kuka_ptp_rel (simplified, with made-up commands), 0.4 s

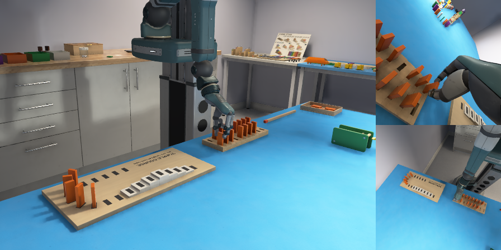R joints -82 55 124 -37 -14, 119 460 59, 15 2 -99, -6 100 2, 9, tips 15 30 125, 15 63 126, 7 44 73. Torso joints 722. Base. Camera 888 1179 433, -62 -72 -31, -76 65 2

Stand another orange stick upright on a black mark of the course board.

PTP_REL {A1 0.00, A2 -0.68, A3 0.36, A4 0.32, A5 0.00}
GRIP(0.0)
SET_middle({middle_x 0.0, middle_y 0.2, middle_z -2.1})
